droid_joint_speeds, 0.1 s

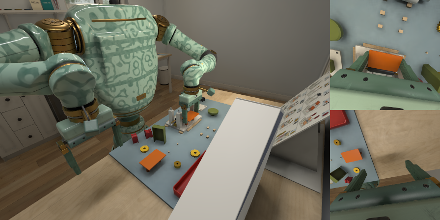R joints 77 75 -80 127 113 -103 84, 367 -326 160, 0 1 -100, 0 -100 -1, 110. L joints 61 31 -79 116 97 -117 119, 371 99 66, 0 0 -100, 0 -100 0, 83. Torso joints 328. Base. Camera 712 -423 450, -61 63 -49, 74 67 -7

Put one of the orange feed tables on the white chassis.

[0.00, 0.00, 0.00, 0.00, 0.00, 0.00, 0.00, 0.00, -0.08, -0.01, -0.01, -0.06, -0.12, 0.07, -0.08, 0.34, 0.000, 0.000, 0.000, 0.00]
